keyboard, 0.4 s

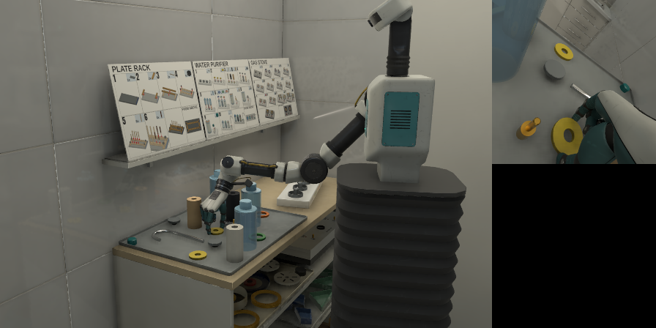R -111 635 1620, -1 100 0, -62 -1 -78, 35, tips 15 11 124, 15 79 126, 6 43 71, -10 40 63, -21 39 57. Base. Camera 654, 0 24 97, 100 0 0

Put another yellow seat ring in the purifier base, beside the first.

> r11 x15 index 0 -1 0 middle 0 0 -3 ring 0 1 -2 little 0 1 -1
